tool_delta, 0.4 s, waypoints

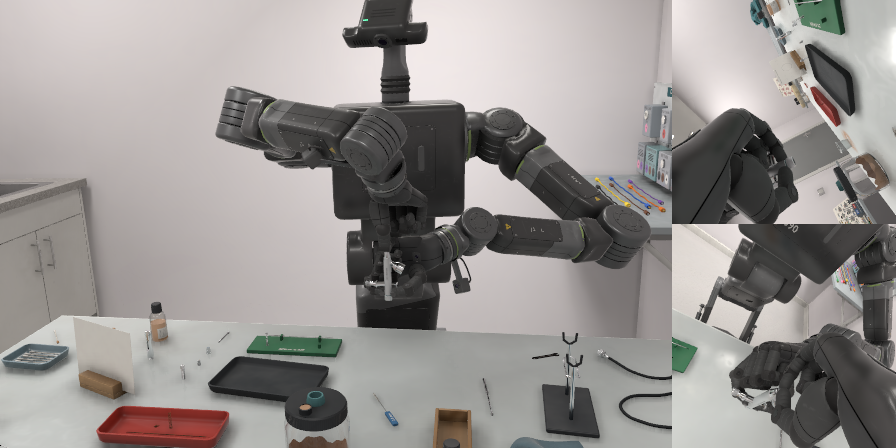R 76 282 940, 2 100 5, 38 -5 93, 0, tips 17 38 106, 19 51 107, 7 43 70, -10 40 63, -21 39 57. L 64 350 930, -37 24 -90, 92 -1 -38, 0, tips 18 -35 106, 19 -55 108, 7 -45 62, -10 -43 56, -22 -42 51. Base. Camera 502, -1 24 97, 100 4 0

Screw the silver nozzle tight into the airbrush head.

R500496500500496567500t500503499i501497499m500501497r500500499l500501498 L500499500t503480488i505520485m500500499r500500500l501500499
